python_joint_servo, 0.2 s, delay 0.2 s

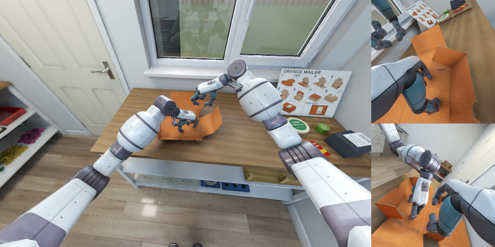R joints 65 29 -32 90 86 -85 -50, 729 -88 163, 3 19 -98, 4 98 19, 13, tips 25 34 134, 31 80 135, 9 55 86. L joints 52 24 -40 101 51 -74 -15, 669 -17 18, 1 -2 -100, -48 88 -2, 41, tips 20 -17 147, 22 -102 150, 8 -54 93. Torso joints 511. Base. Head 0 48. Camera 169 0 621, 67 0 -74, 0 -100 0
right.servo_j([1.135, 0.513, -0.563, 1.565, 1.501, -1.479, -0.870])
right.gripper.move(0.013)
right.move_thumb(0.025, 0.034, 0.134)
right.move_index(0.031, 0.080, 0.135)
right.move_middle(0.009, 0.055, 0.086)
left.servo_j([0.915, 0.411, -0.707, 1.771, 0.897, -1.297, -0.267])
left.gripper.move(0.041)
left.move_thumb(0.020, -0.017, 0.147)
left.move_index(0.022, -0.102, 0.150)
left.move_middle(0.008, -0.054, 0.093)
torso.move(0.511)
base.move(0.000, 0.000, 0.000)
head.move(0.000, 0.839)

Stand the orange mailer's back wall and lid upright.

right.servo_j([1.177, 0.406, -0.544, 1.309, 1.459, -1.348, -1.022])
right.gripper.move(0.027)
right.move_thumb(0.024, 0.024, 0.134)
right.move_index(0.025, 0.091, 0.135)
right.move_middle(0.009, 0.054, 0.092)
left.servo_j([0.919, 0.406, -0.719, 1.752, 0.890, -1.306, -0.270])
left.gripper.move(0.040)
left.move_thumb(0.022, -0.017, 0.147)
left.move_index(0.021, -0.101, 0.151)
left.move_middle(0.009, -0.054, 0.093)
